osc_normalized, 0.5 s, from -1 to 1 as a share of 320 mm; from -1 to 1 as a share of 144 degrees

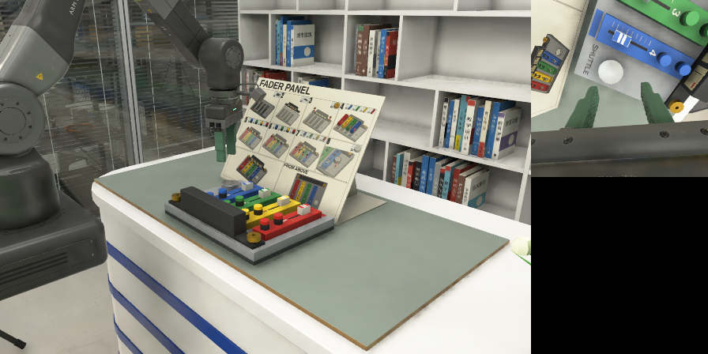R 522 -16 136, 0 0 -100, -87 -50 0, 51. Base. Camera -120 -880 465, 62 70 -34, 75 -67 -1

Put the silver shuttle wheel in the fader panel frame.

[-0.104, -0.046, 0.297, 0.000, 0.001, 0.000, -1.00, 0.000, 0.000, 0.000]
